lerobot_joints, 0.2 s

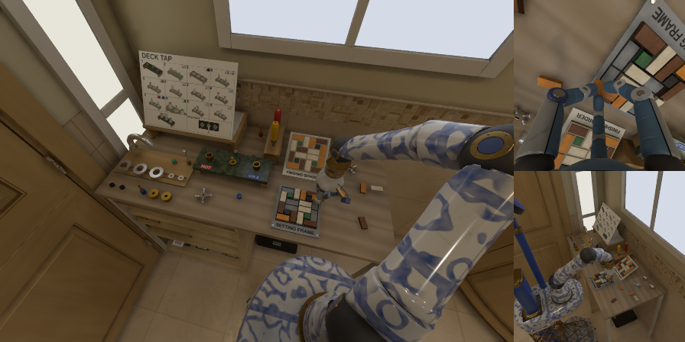R joints 33 42 48 116 -47 43 -50, 467 37 60, 0 0 -100, -6 100 0, 13, tips 0 -12 145, 15 8 146, -13 6 146. Torso joints 585. Base. Camera 12 169 751, 58 15 -80, 25 -97 0
{"j1.pos": 33.4, "j2.pos": 41.8, "j3.pos": 48.3, "j4.pos": 116.5, "j5.pos": -46.6, "j6.pos": 43.3, "j7.pos": -49.5, "grip.pos": 9, "thumb_x.pos": 0.0, "thumb_y.pos": -12.4, "thumb_z.pos": 144.7, "index_x.pos": 15.5, "index_y.pos": 7.7, "index_z.pos": 146.1, "middle_x.pos": -13.1, "middle_y.pos": 6.0, "middle_z.pos": 146.0, "t1.pos": 584.8, "forward.pos": 0.0, "left.pos": 0.0, "turn_left.pos": 0.0}

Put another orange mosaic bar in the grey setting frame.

{"j1.pos": 26.0, "j2.pos": 43.1, "j3.pos": 47.4, "j4.pos": 113.3, "j5.pos": -46.2, "j6.pos": 44.2, "j7.pos": -43.6, "grip.pos": 0, "thumb_x.pos": 0.0, "thumb_y.pos": -10.2, "thumb_z.pos": 143.6, "index_x.pos": 9.1, "index_y.pos": 5.8, "index_z.pos": 143.5, "middle_x.pos": -6.7, "middle_y.pos": 4.1, "middle_z.pos": 143.3, "t1.pos": 584.7, "forward.pos": 0.0, "left.pos": -0.2, "turn_left.pos": 0.0}
